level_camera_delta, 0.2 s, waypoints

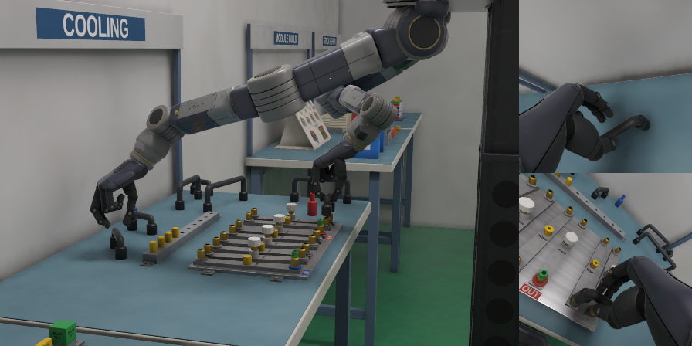R 169 352 1664, 0 100 1, -97 -1 26, 12, tips 15 33 124, 24 60 125, 6 60 125, -10 42 57, -22 41 52. L -311 367 1469, 0 100 0, 94 0 33, 26, tips 15 -26 124, 24 -67 125, 6 -67 125, -10 -40 66, -22 -39 59. Base. Camera 440, 0 18 98, 100 0 0

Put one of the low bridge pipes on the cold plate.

R500504500500500500488t500507498i499497499m501497498r500500500l501499501 L500500500t500500500i500499500m500500500r500500500l500500500 B500500500
